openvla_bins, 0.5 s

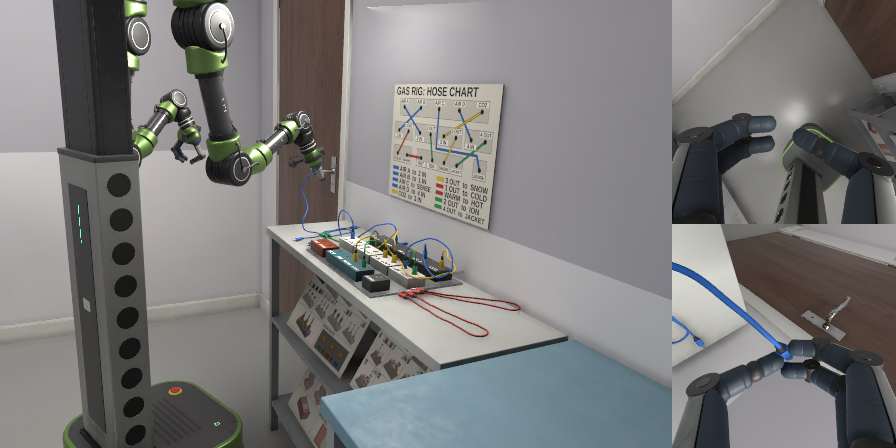R -61 -187 1899, 19 40 90, -39 -81 44, 0, tips 0 -9 129, 12 12 131, -12 3 128. L -568 -235 1998, -20 83 52, 93 32 -16, 16, tips 0 17 130, 12 -16 131, -12 -16 130. Base. Camera 1334, 3 -97 -24

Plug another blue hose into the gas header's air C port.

127 77 83 169 189 187 0 128 128 128 128 128 128 128 128 128 128 128 128 128 128 128 33 128 128 128 128 128 128 128 128 128 128 128 128
